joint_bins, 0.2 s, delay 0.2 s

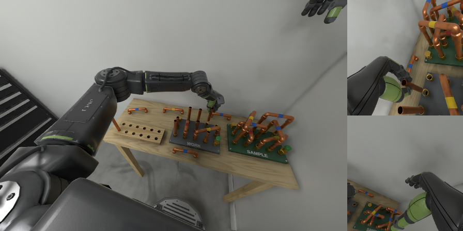R joints 129 26 -82 61 -94 99 -144, 552 -182 522, 0 0 -100, 100 -4 0, 96, tips 15 -12 123, 21 106 124, 4 106 125, -13 107 122, -28 104 102. L joints 90 21 -95 85 71 -50 31, 570 -25 133, 3 -3 -100, -76 65 -4, 7, tips 15 -34 124, 25 -56 126, 7 -56 125, -10 -43 56, -22 -41 51. Torso joints 457. Base. Camera 100 25 559, 64 22 -74, 32 -95 0

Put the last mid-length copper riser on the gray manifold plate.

128 128 128 128 128 128 128 255 128 128 128 128 128 128 128 128 128 128 128 128 128 128 128 128 128 128 128 128 128 128 0 128 128 128 128 128 128 128 128 128 128 128 128 128 128 128 128 128 128 128
